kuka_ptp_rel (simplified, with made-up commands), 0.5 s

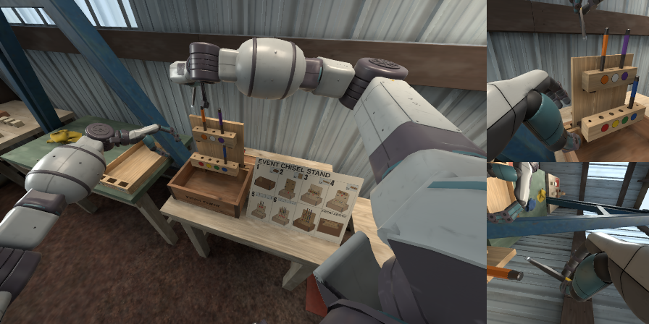R joints 103 54 -85 113 26 -62 8, 811 -243 518, 70 -54 -47, 66 74 14, 8, tips 22 43 153, 30 71 155, 6 71 155. L joints 73 19 -56 59 114 -60 -34, 810 -77 260, -30 -56 -77, -53 77 -36, 69, tips 21 -13 153, 30 -102 154, 6 -103 154. Torso joints 552. Base. Head -32 44. Camera 121 -43 735, 61 -38 -69, -53 -85 0

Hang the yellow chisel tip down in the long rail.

R: PTP_REL {A1 -5.70, A2 -5.07, A3 -8.23, A4 13.12, A5 -25.70, A6 -19.14, A7 4.57}
R: GRIP(0.0)
L: PTP_REL {A1 0.19, A2 0.08, A3 0.01, A4 0.24, A5 -0.08, A6 0.05, A7 0.19}
L: GRIP(69.2)
SET_torso({t1 -0.9})
